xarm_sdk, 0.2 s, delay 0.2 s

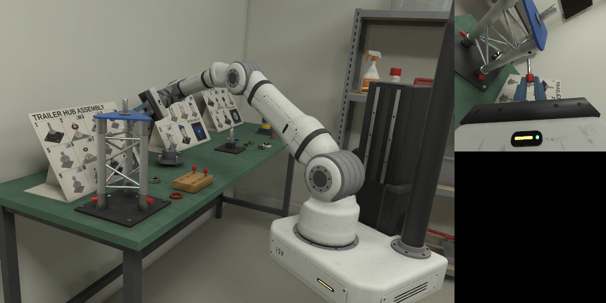R 354 -627 261, 87 35 -35, 44 -22 87, 14. Base. Camera 764 584 490, -53 -81 -26, -84 53 7
arm.set_servo_cartesian([354.3, -626.7, 260.6, 112.0, -20.1, 103.8])
arm.set_gripper_position(110)
base.move(0.0, 0.0, 0.0)

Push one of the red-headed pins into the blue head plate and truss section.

arm.set_servo_cartesian([359.9, -622.6, 261.6, 112.0, -20.1, 103.8])
arm.set_gripper_position(0)
